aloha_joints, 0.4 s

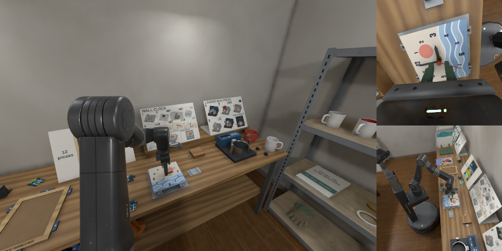R joints 47 36 82 0 62 77, 362 -417 81, 0 0 -100, -83 55 0, 27. Torso joints 360. Base. Camera -109 -71 633, 59 -68 -44, -76 -65 0
[0.816, 0.631, 1.424, 0.000, 1.086, 1.338, 0.24, 0.360, 0.000, 0.000, 0.000]

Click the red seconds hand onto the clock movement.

[0.819, 0.567, 1.379, 0.000, 1.195, 1.335, 0.24, 0.360, 0.000, 0.000, 0.000]
